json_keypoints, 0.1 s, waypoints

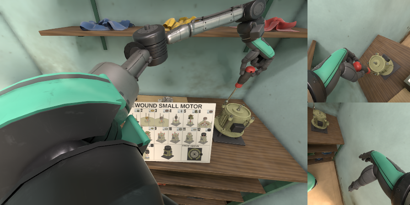R 258 -376 481, 0 0 -100, 99 14 0, 96, tips 15 -12 123, 21 106 124, 4 106 125, -13 107 122, -28 104 102. L 620 222 387, 10 13 -99, -61 79 4, 14, tips 16 -26 124, 15 -66 125, 7 -45 63, -10 -43 56, -22 -42 51. Base. Head 57 39. Camera 49 72 585, 42 65 -63, 84 -55 -1
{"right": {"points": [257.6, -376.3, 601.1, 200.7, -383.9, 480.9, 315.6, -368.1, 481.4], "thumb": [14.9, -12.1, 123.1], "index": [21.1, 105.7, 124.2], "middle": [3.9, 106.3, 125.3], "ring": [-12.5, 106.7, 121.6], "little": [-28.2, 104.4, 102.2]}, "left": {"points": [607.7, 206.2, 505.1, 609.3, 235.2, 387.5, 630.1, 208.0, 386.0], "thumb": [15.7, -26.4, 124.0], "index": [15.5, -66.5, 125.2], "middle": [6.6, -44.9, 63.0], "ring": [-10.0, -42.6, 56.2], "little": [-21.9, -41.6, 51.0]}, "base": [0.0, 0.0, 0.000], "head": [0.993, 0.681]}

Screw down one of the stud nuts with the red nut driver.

{"right": {"points": [258.5, -376.3, 600.8, 201.4, -384.0, 480.6, 316.4, -368.2, 481.1]}, "left": {"points": [610.8, 205.5, 504.7, 617.2, 230.3, 387.0, 626.2, 212.5, 385.5], "thumb": [19.5, -63.4, 108.1], "index": [21.8, -29.5, 107.2], "middle": [6.5, -45.2, 63.4], "ring": [-10.5, -42.4, 56.8], "little": [-21.5, -41.7, 50.9]}, "head": [0.979, 0.681]}
